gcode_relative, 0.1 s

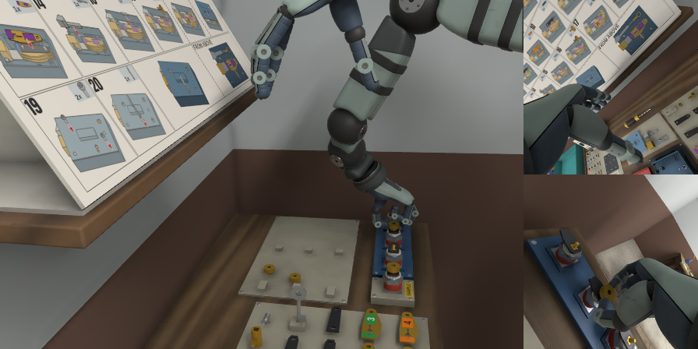R 336 -434 853, 0 1 -100, -99 -10 0, 12, tips 14 22 90, 15 55 92, 5 38 53, -8 36 47. L 488 22 1233, 0 0 -100, -100 0 0, 81, tips 13 10 103, 18 -89 104, 3 -89 105, -11 -90 102. Base. Camera 494 502 1320, 10 -93 -34, -99 -9 -6

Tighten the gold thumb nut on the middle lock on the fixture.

T1 G91 G1 X-0.7 Y-0.1 Z0.0 A0.0 B0.1 C11.5 S17.5
